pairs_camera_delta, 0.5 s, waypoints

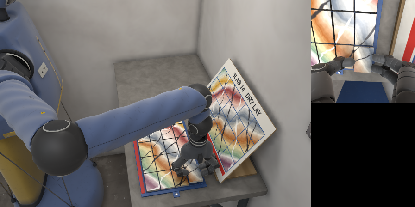R 143 259 1120, 1 74 67, 99 -12 12, 41, tips 0 -32 159, 15 31 160, -15 31 160. Base. Camera 1810, -1 -75 -66

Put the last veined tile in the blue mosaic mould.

position x=+0 y=+5 z=+4 rotation rx=+0.0 ry=-0.1 rz=-0.2 grip=-15 thumb thumb_x=+0 thumb_y=+8 thumb_z=-3 index index_x=+0 index_y=-6 index_z=-2 middle middle_x=+0 middle_y=-7 middle_z=-3 | base forward=+0 left=+0 turn_left=+0.0
